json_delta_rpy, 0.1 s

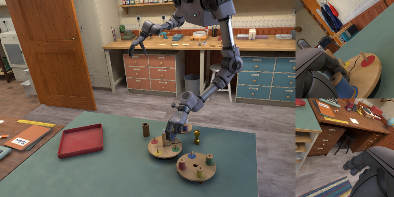R 350 -360 276, 0 0 -100, 100 0 0, 96, tips 15 -12 123, 26 105 124, 5 106 125, -16 106 122, -40 102 103. L 403 410 42, 30 24 -92, -73 -57 -39, 47, tips 15 -16 124, 23 -78 126, 5 -78 125, -11 -40 66, -27 -38 59. Base. Camera 747 1323 763, -22 -86 -45, -95 29 -9

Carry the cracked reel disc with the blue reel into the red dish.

{}
